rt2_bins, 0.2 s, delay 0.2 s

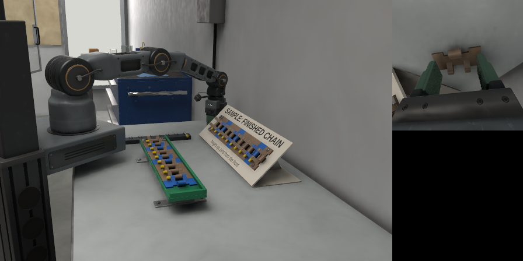R 691 -94 30, 0 0 -100, 99 16 0, 62. Base. Camera -567 -982 459, 75 59 -29, 62 -78 2

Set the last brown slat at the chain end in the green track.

0 128 128 127 128 128 127 213 128 128 128
